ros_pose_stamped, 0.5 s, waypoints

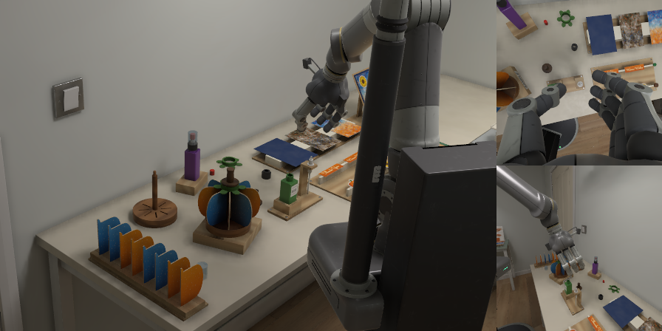R 586 12 252, 41 8 -91, 35 -93 8, 44, tips 0 -36 175, 30 31 178, 0 31 178, -30 31 178. Base. Camera -1093 693 1050, 85 -26 -46, -26 -96 5
pose: {position: {x: 0.5862, y: 0.0123, z: 0.2524}, orientation: {x: -0.959, y: -0.185, z: -0.213, w: 0.000}}
gripper: {position: 0.0437}
thumb: {thumb_x: 0.0000, thumb_y: -0.0361, thumb_z: 0.1753}
index: {index_x: 0.0303, index_y: 0.0308, index_z: 0.1777}
middle: {middle_x: 0.0000, middle_y: 0.0308, middle_z: 0.1777}
ring: {ring_x: -0.0303, ring_y: 0.0308, ring_z: 0.1777}
base: {forward: 0.0000, left: 0.0000, turn_left: 0.000}

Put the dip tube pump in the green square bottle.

pose: {position: {x: 0.5881, y: 0.0079, z: 0.2273}, orientation: {x: -0.959, y: -0.183, z: -0.215, w: -0.004}}
gripper: {position: 0.0435}
thumb: {thumb_x: 0.0000, thumb_y: -0.0344, thumb_z: 0.1754}
index: {index_x: 0.0303, index_y: 0.0326, index_z: 0.1777}
middle: {middle_x: 0.0000, middle_y: 0.0326, middle_z: 0.1777}
ring: {ring_x: -0.0303, ring_y: 0.0326, ring_z: 0.1777}
base: {forward: -0.0001, left: 0.0000, turn_left: 0.000}
